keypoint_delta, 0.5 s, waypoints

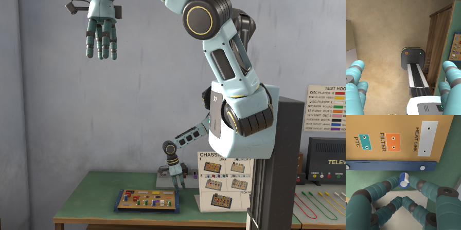R 58 619 1411, 29 96 1, -4 0 100, 10, tips 18 -12 130, 19 14 130, -19 3 130, -19 -7 130. L -185 -28 769, 0 100 0, -4 0 100, 112, tips 19 66 131, 19 -66 131, -19 -66 131, -19 66 131. Base. Camera 702, 1 17 99, 100 -3 0

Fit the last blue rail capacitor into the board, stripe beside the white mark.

R441493469476506523464506501t500510496i501482492m500484491r500515493 L499500500 B500500500
